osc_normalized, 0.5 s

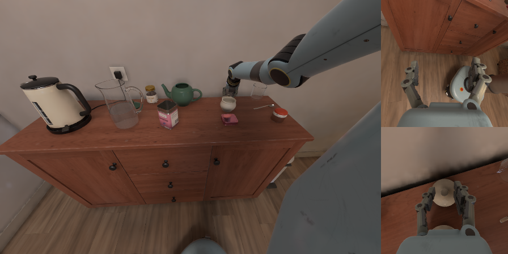R 452 -802 842, 30 -51 -81, -87 -50 0, 44. L 461 335 818, 33 -76 -56, -76 -57 33, 104. Camera 128 -63 1221, 50 -56 -66, -75 -67 0

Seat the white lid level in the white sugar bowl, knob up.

[0.002, 0.002, -0.006, 0.000, 0.000, 0.000, 0.93, 0.000, 0.000, 0.000, 0.000, 0.000, 0.000, -1.00]
